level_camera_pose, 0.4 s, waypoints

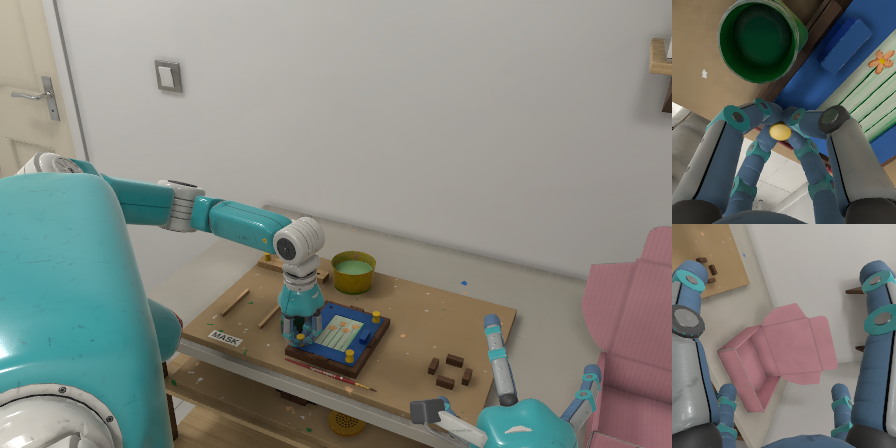R 178 409 417, 22 22 95, 91 -40 -12, 126, tips 0 -73 123, 72 0 123, 0 72 123, -72 0 123. L -58 720 870, 0 100 0, 58 0 82, 6, tips 0 7 121, 10 0 123, 0 -13 123, -9 0 123. Base. Camera 771, 0 48 88, 100 -1 0
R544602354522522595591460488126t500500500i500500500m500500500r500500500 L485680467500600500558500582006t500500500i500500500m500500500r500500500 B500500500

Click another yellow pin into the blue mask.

L486680467500600500558500582015t500505500i505500500m500495499r495500500
